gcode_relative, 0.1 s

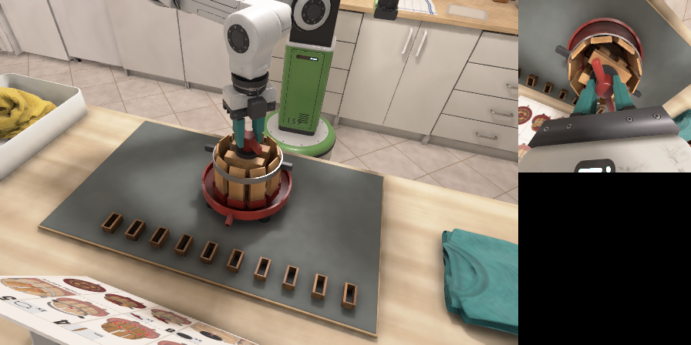R 749 -44 183, -1 0 -100, -64 77 0, 32. Base. Camera 1292 96 614, -71 -15 -69, -24 97 5

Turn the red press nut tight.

G91 G1 X-0.1 Y0.1 Z0.0 A-0.3 B-0.3 C-4.5 S0.0
